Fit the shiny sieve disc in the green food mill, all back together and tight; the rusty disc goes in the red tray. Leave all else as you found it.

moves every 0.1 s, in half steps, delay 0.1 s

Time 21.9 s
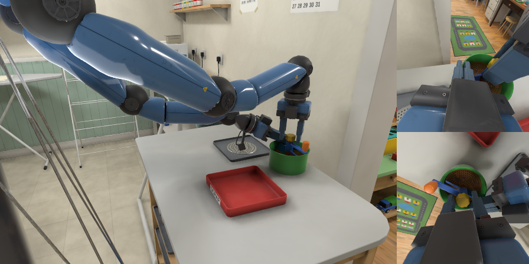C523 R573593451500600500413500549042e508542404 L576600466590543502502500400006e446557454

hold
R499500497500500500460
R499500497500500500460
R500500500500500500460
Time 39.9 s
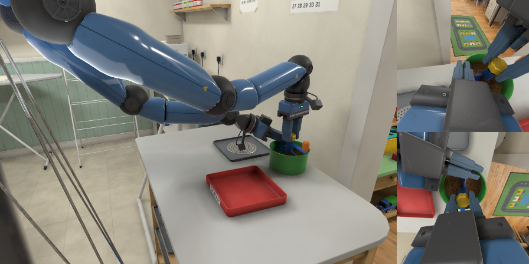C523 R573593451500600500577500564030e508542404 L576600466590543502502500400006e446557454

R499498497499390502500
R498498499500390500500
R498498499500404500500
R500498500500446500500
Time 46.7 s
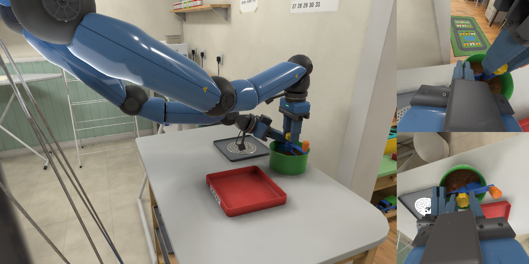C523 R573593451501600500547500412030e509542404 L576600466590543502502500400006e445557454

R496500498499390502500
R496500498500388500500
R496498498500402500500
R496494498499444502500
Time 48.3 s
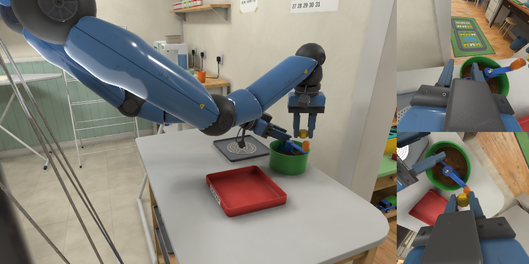C523 R577584432506600504597495475030e507551393 L575595466591542503503500400042e444559454

R515546411498516504500 L487448464501504507500
R514554412498516506500 L491468440500504511500
R514558412498514506500 L496486424501504513500
R515558415498514506500 L499494421501506513500
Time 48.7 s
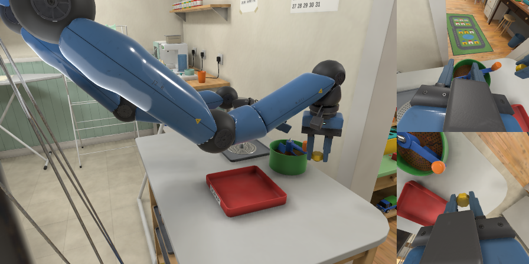C523 R581595410503600502592498461030e507558380 L572585456588548500500500400042e441562449

R513562425496512505500 L499494421501506513500
R510564441497510503500 L497496427501506513500
R504564467 L496498439500506511500
R500558489 L498498455499504508500
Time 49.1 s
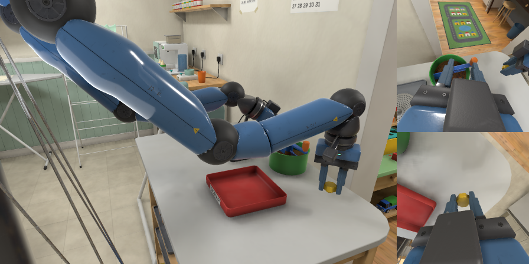C523 R584607396500600500589500454030e507559375 L572584441583556497497501400042e444560444

R500544500 L498498475
R499528502500500500500 L500498491499502502500
R499512502
R500502500
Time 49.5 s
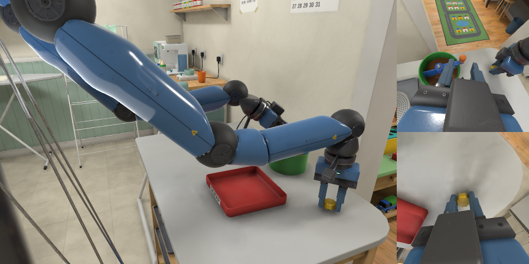C523 R584618394500600500589500454030e507559375 L572583435581559495494500400042e445558442

hold
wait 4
L497500501
hold
hold
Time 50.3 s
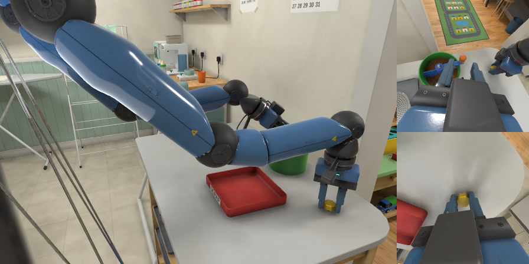C523 R584618394500600500589500454030e507559375 L572584435581559495494500400042e445558442

L500498500
hold
R500500500500500500516
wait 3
R498498499
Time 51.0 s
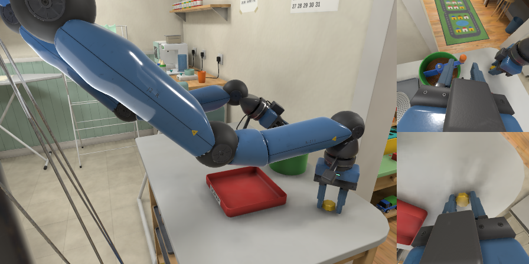C523 R584618394500600500589500454043e507559375 L572583435581559495494500400042e445558442

hold
R500486500 L507506499
R500464500 L518516499
R500452500 L527522499
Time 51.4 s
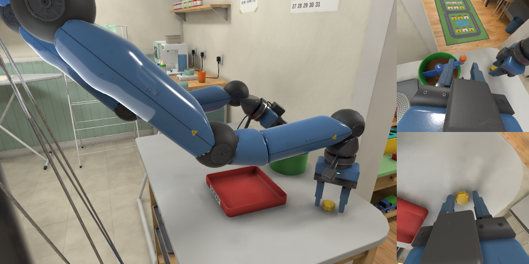C523 R584614394500600500589500454046e507559375 L574585435581559495494500400042e447557442

R500452500 L531524498
R500462500 L531524498
R500482500 L529524499
L520518500
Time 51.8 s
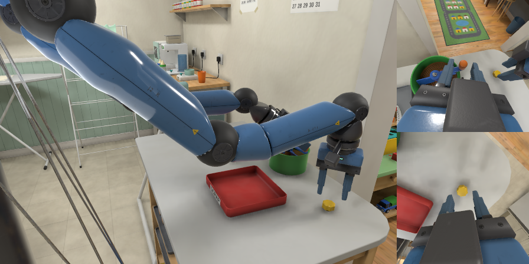C523 R584607394500600500589500454046e507559375 L581591435581559495494500400042e454549442

L509506500
hold
hold
hold
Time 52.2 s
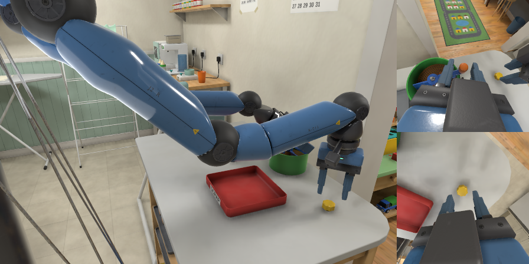C523 R584607394500600500589500454046e507559375 L582592435581559495494500400042e455546442

hold
L500500500500500500460
L500500500500500500460
L500498500500500500460
hold
L498500499500500500469
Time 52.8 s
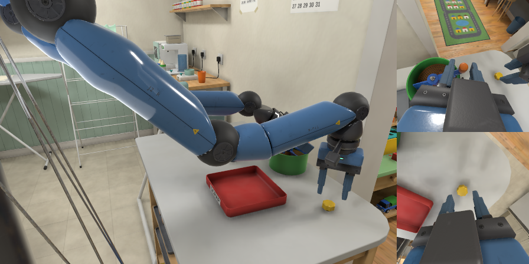C523 R584607394500600500589500454046e507559375 L582592435581559495494500400024e455546442

hold
L500496500
L499476502
R499496502501502498500 L499454502
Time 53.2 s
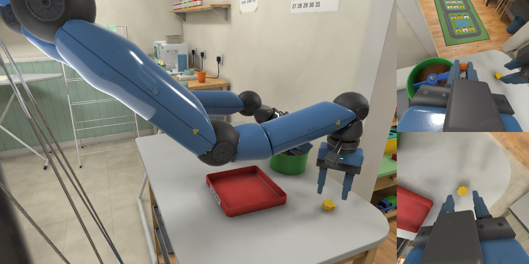C523 R584607394500600500589500454046e507559375 L582591435581559495494500400018e455546442

R495480511505510493500 L498442499
R493462521509518489500 L498436499
R494452528510522487500 L497432501
R494448530513524486500 L490434502
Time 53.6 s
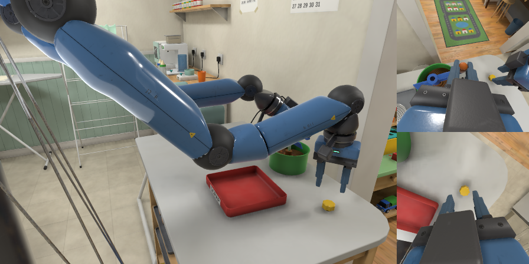C523 R583601397506600505584497445046e505561375 L582578435581559495494500400018e455548442

R493448536515526485500 L463450510500496500500
R490450544517526486500 L432472521500494500500
R483458560516524489500 L412490527500494500500
R476466575513520490500 L404498530500494500500
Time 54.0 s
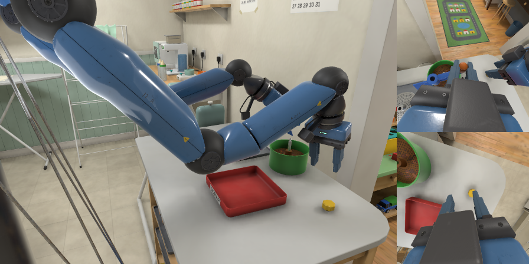C523 R582590406519597514571496430046e501564376 L571569438581559497497500400018e449554442

R473480582510514491500 L401504531500494500500
R472492584509510495500 L401506531500494500500
R472496584506508496500 L402506530502494501500
R472498584505506498500 L402506530502494501500
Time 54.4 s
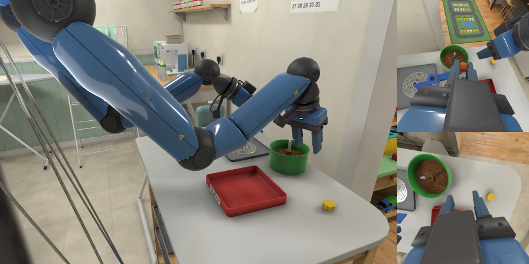C523 R575587424525595518563498422046e496566382 L549569444581559501501500400018e432569445

R471500583505506498500 L402506530500492500500
R472498579506506496500 L401504531500492500500
R477498568 L400504531500494500500
R482498551503502499500 L400506531500494500500
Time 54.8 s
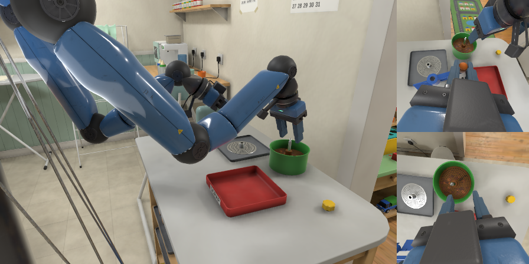C523 R569587444528594520559500420046e492565391 L525570451581559506507500400018e411579446

R491498526503502499500 L402506530500494500500
L402506530502492501500
L402504530502492501500
L405504528500494500500
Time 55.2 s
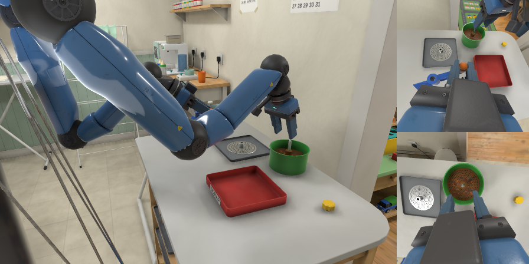C523 R568586447529593521558500419046e492565392 L506571457580559510512500401018e396583447

L417504525500496500500
L434504522500496500500
L464502513
L488502503500498500500
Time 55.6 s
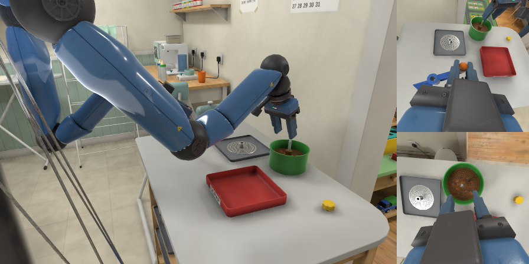C523 R567586447529593521559500419046e492565392 L489572462580559512515500401018e379584445

hold
hold
hold
hold
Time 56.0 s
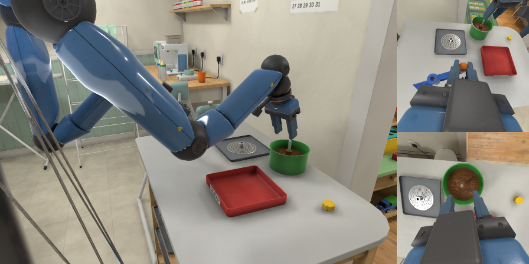C523 R568586447529593521559500419046e492565392 L489572462580559512515500401018e377584445

R505518504
R511538509
R519550512
R520556515
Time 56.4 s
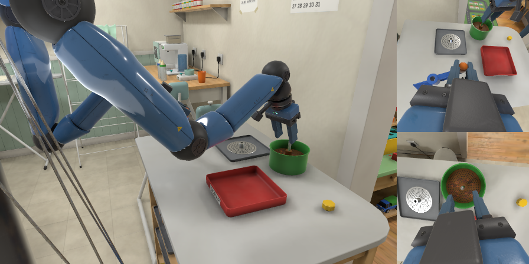C523 R569592448529593521559500419046e492565392 L489572462580559512515500401018e377584445

R518554514
R515548511
R512536507
R508526506
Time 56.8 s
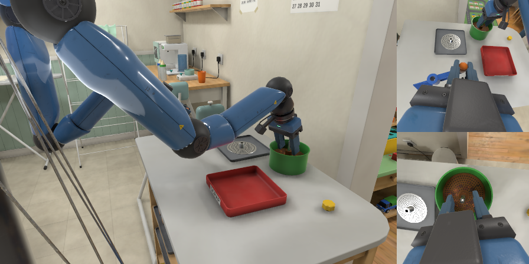C523 R573604451529593521559500419046e493564393 L489572462580559512515500401018e377584445

R505514504
hold
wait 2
R500498500500500500460
R500498500500500500460
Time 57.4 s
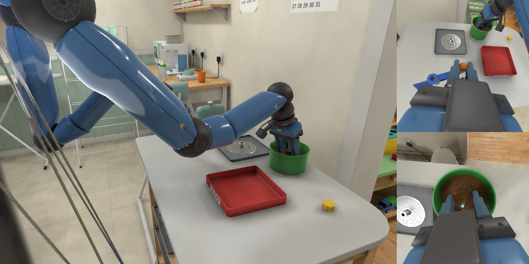C523 R574606452529593521559500419046e493563393 L489572462580559512515500401018e377584445

R500500500500500500460
hold
hold
R498498499500500500468
hold
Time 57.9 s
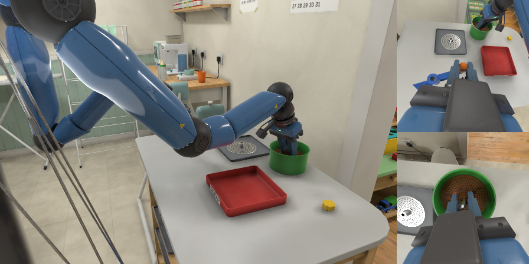C523 R574606452529593521559500419021e493563393 L489572462580559512515500401018e377584445

R500498500
R500494500
R500474500
R500452500
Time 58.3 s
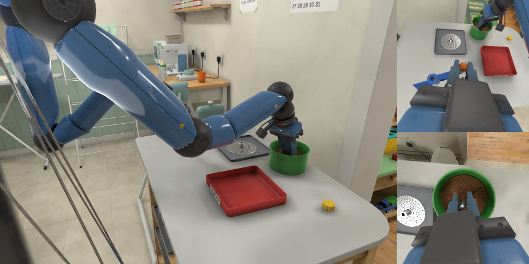C523 R574605452529593521559500419021e493563393 L489572462580559512515500401018e377584445

R500438500
R498432499
R496430498
R491434492
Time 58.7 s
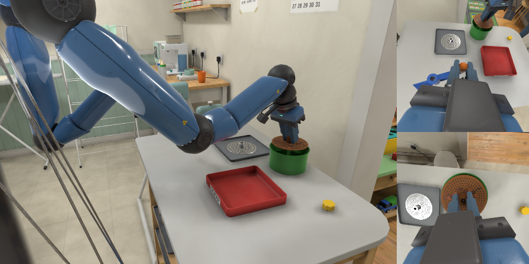C523 R574592452529593521559500419021e495562394 L489572462580559512515500401018e377584445

R467454470
R442478449500502500500
R428500436500504500500
R423514432
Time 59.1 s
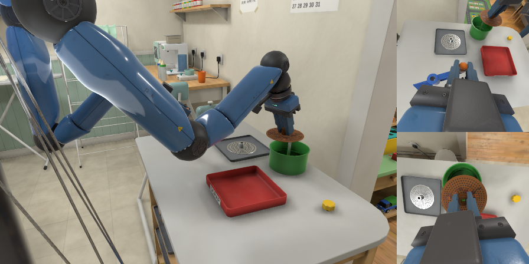C523 R565584444530593521558500418021e492565392 L489572462580559512515500401018e377584445

R424528434497502501500
R427540438497502501500
R430548439499504502500
R432554440
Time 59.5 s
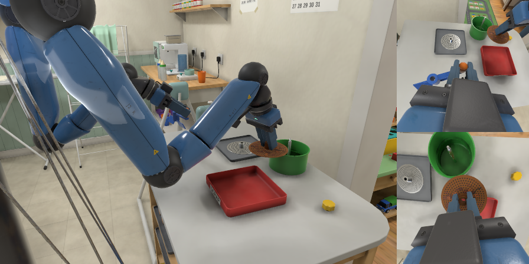C523 R549590430530593520556500417021e477576381 L489572462580559512515500401018e377584445

R435554444500502500500
R440552448500502500500
R453542458
R467530470
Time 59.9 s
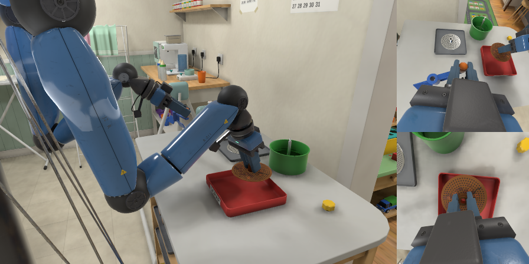C523 R536602418530593520555500416021e460583368 L489572462580559512515500401018e377584445

R482516486
R493504495
hold
R500500500500502500500
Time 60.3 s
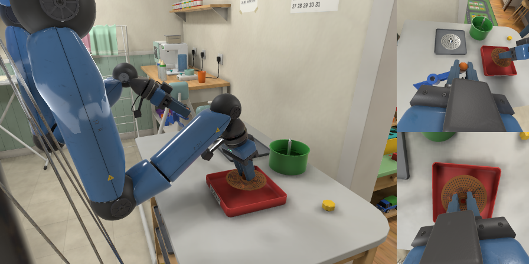C523 R532605415530593520555500416021e454584364 L489572462580559512515500401018e377584445

hold
hold
R500514500
R497532501
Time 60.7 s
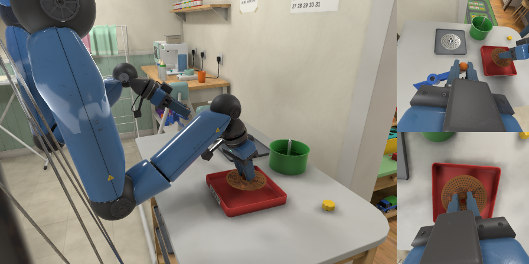C523 R533605415530593520554500416021e454584364 L489572462580559512515500401018e377584445

R497540501
R497538501
R498530499
R498522499
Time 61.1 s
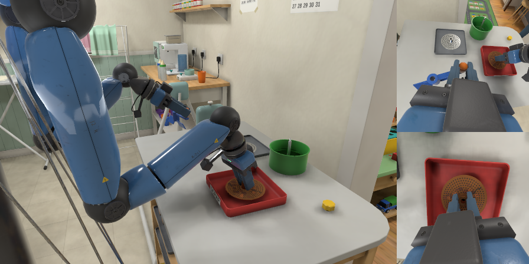C523 R532614415530593519554500416021e451584362 L489572462580559512515500401018e377584445

R500510500
hold
hold
R500498500500500500525
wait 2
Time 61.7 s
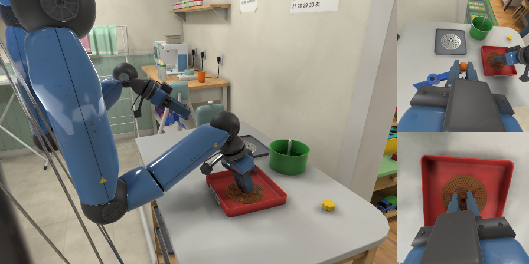C523 R532616415530593519554500416021e450584362 L489572462580559512515500401018e377584445

hold
hold
hold
R500496500
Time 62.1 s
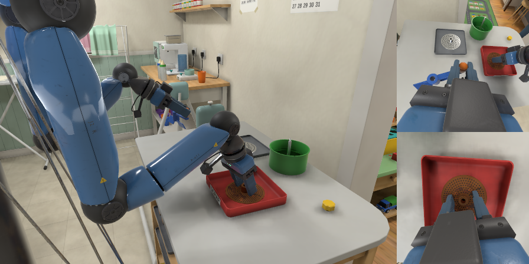C523 R532616415530593520554500416046e450584362 L489572462580559512515500401018e377584445

R496478498
R494456498
R495438502500498500500
R494434513500496500500
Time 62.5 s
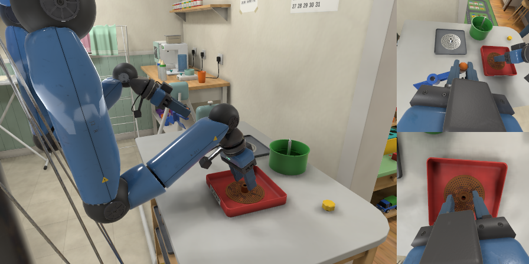C523 R531609415530593520554500416046e451584362 L489572462580559512515500401018e377584445

R498450545500492500500
R504468576499488502500
R508484593497486501500
R510492598500486500500
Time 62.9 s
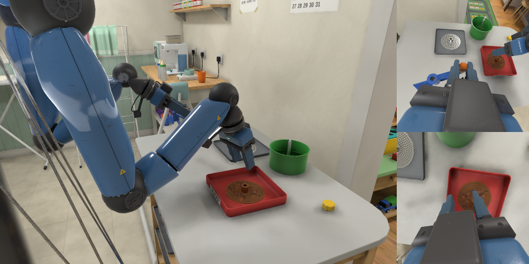C523 R532599429528594521561499421046e461582372 L489572462580559513515500401018e377584445

R510496598500486500500
R508498597500484500500
R508500597502484501500
R510500598502486501500
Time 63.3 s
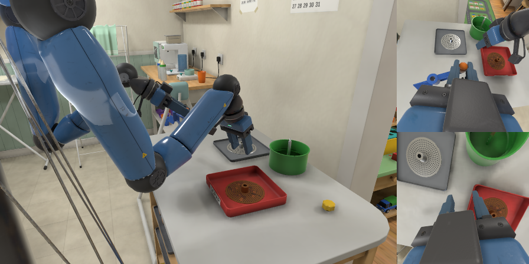C523 R533599448526594524569499427046e467579381 L489572462580559513515500401018e377584445

R510502598500486500500
R510504598501484498500
R511506596503484499500
R509504589503486499500
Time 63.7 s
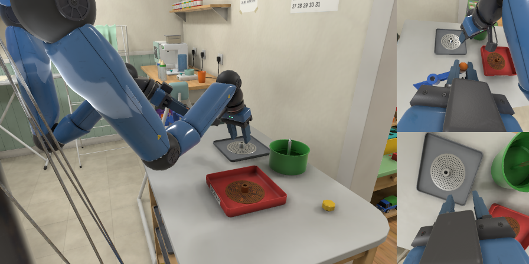C523 R535600470523594526576499436046e474572394 L489572462580559513515500401018e377584445

R507502569503490499500
R505502548502492501500
R504502526
hold
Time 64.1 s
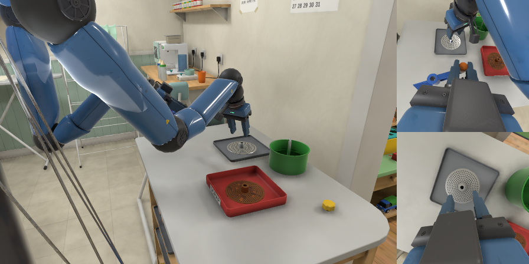C523 R536600484521594528581500441046e479565404 L489572462580559512515500401018e377584445

hold
R499500497501500498500
hold
hold
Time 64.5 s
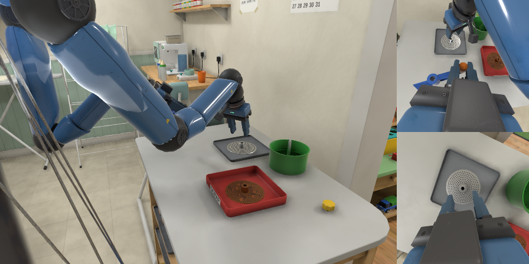C523 R536601484521593529581500441046e479565404 L489572462580559512515500401018e377584445

R505520509
R511540516
R514552519
R514554519
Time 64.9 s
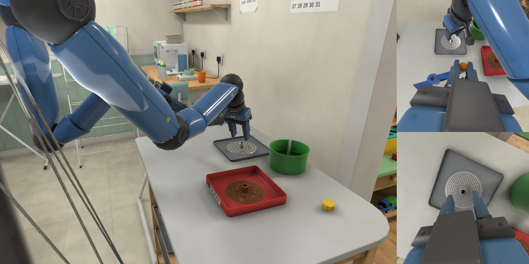C523 R538606486521593529581500441046e479564405 L489572462580559512515500401018e377584445

R510544513
R507530509
R503516503
hold
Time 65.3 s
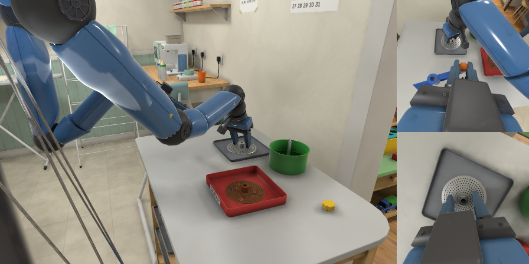C523 R540615489521593529581500441046e481562407 L489572462580559512515500401018e377584445

R500500500
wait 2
R500498500500500500460
R500498500500500500460
R500498500500500500460
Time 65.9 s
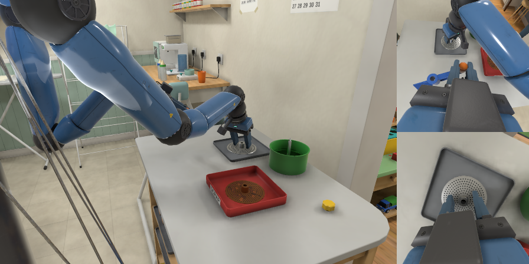C523 R540616489521593529581500441043e481562407 L489572462580559512515500401018e377584445

R500500500500500500460
R498500499500500500471
hold
R500496500
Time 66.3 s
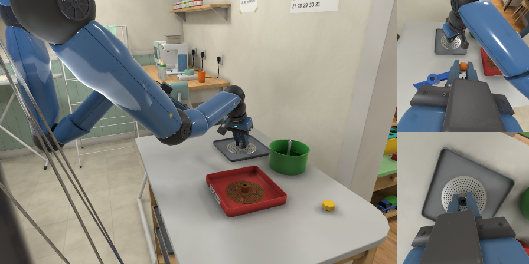C523 R540616489521593529581500441021e481562407 L489572462580559512515500401018e377584445

R503476497
R507448494
R508428491
R513418484500502500500
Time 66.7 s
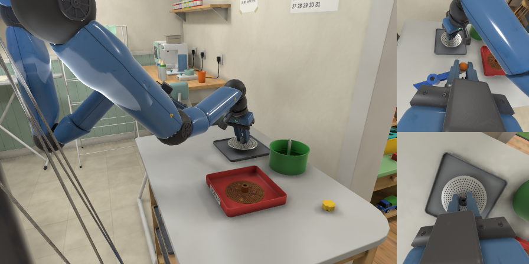C523 R541608488521593529581500441021e481562407 L489572462580559512515500401018e377584445

R526418470499506502500
R541424455499512502500
R553436442499516502500
R559446434500518500500
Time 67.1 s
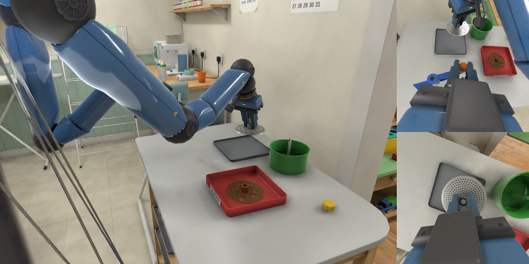C523 R548591481523593528577500437021e485561407 L489572462580559512515500401018e377584445

R563458429500518500500
R563466429500518500500
R563478431500518500500
R560488432498518499500
